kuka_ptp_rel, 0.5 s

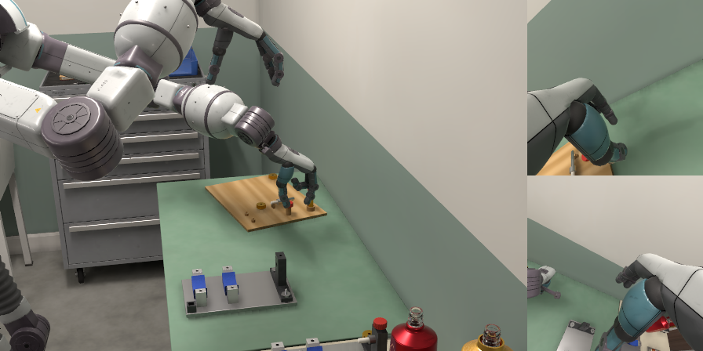R joints 89 37 -50 110 54 -105 54, 700 -123 523, 0 0 -100, 100 0 0, 119, tips 21 -14 152, 30 130 154, 6 130 155. L joints 73 28 -73 80 29 -74 71, 843 121 112, 0 2 -100, -96 -30 0, 24, tips 21 -25 153, 23 -85 155, 9 -54 93. Torso joints 545. Camera 699 -1644 892, 3 93 -37, 100 -3 -2

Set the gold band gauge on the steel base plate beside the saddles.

R: PTP_REL {A1 0.14, A2 0.00, A3 0.07, A4 0.03, A5 0.03, A6 -0.07, A7 0.00}
L: PTP_REL {A1 1.08, A2 4.94, A3 2.15, A4 -4.55, A5 3.25, A6 3.84, A7 -4.02}
L: GRIP(15.1)
L: SET_thumb({thumb_x 0.0, thumb_y -3.2, thumb_z -0.5})
L: SET_index({index_x 0.0, index_y 2.9, index_z 0.1})
L: SET_middle({middle_x 0.0, middle_y 0.0, middle_z 0.6})
